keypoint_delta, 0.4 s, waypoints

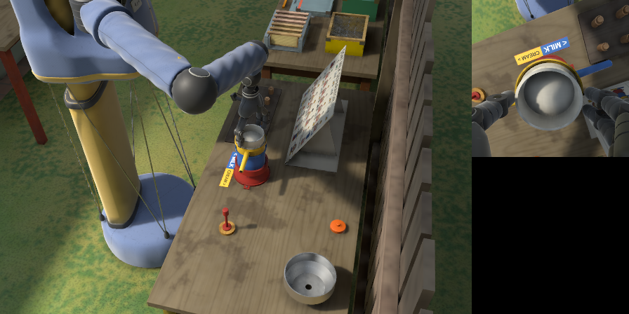R 7 1293 1426, 0 100 0, 62 0 79, 108, tips 0 -66 176, 15 64 178, -15 64 178. Base. Camera 1507, -3 71 71, 100 4 0

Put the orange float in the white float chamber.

R500464500t500500500i500500500m500500500 B500500500
